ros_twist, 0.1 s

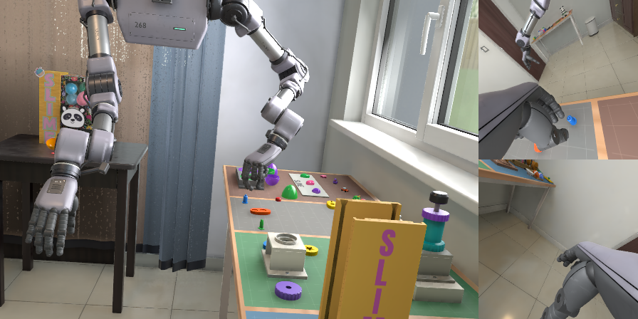R 610 -133 8, 0 0 -100, 100 0 0, 96, tips 15 -12 123, 26 105 124, 5 106 125, -16 106 122, -40 102 103. L 227 328 60, 0 0 -100, -52 85 0, 19, tips 15 -30 124, 22 -64 126, 5 -64 125, -11 -40 66, -27 -38 59. Base. Camera 1600 171 450, -97 7 -22, 5 99 10

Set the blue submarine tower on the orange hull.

right_twist: {linear: {x: 0.000, y: 0.000, z: 0.000}, angular: {x: 0.00, y: 0.00, z: 0.00}}
right_gripper: {position: 0.096}
right_thumb: {thumb_x: 0.000, thumb_y: 0.000, thumb_z: 0.000}
right_index: {index_x: 0.000, index_y: 0.000, index_z: 0.000}
right_middle: {middle_x: 0.000, middle_y: 0.000, middle_z: 0.000}
right_ring: {ring_x: 0.000, ring_y: 0.000, ring_z: 0.000}
right_little: {little_x: 0.000, little_y: 0.000, little_z: 0.000}
left_twist: {linear: {x: 0.002, y: -0.005, z: -0.030}, angular: {x: 0.00, y: 0.00, z: 0.00}}
left_gripper: {position: 0.018}
left_thumb: {thumb_x: 0.000, thumb_y: 0.000, thumb_z: 0.000}
left_index: {index_x: 0.000, index_y: 0.000, index_z: 0.000}
left_middle: {middle_x: 0.000, middle_y: 0.000, middle_z: 0.000}
left_ring: {ring_x: 0.000, ring_y: 0.000, ring_z: 0.000}
left_little: {little_x: 0.000, little_y: 0.000, little_z: 0.000}
cmd_vel: {linear: {x: 0.000, y: 0.000}, angular: {z: 0.00}}
